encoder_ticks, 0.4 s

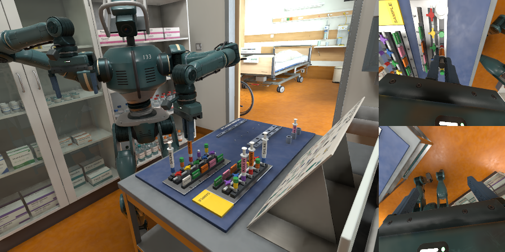R joints 130 52 -103 116 -60 97 -117, 361 -208 312, 0 0 -100, 0 -100 0, 110. L joints 99 32 -102 87 -82 84 162, 514 146 148, 0 0 -100, -95 -31 0, 14. Torso joints 390. Base. Camera 1204 1 465, -91 20 -37, 24 97 -7
3529,2645,877,3367,1365,3152,712,110,3179,2407,891,3033,1120,3001,3891,14,390,0,0,2048

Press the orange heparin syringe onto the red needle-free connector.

3525,2641,875,3362,1363,3151,709,110,3163,2403,867,3025,1113,2969,3886,10,391,0,0,2048
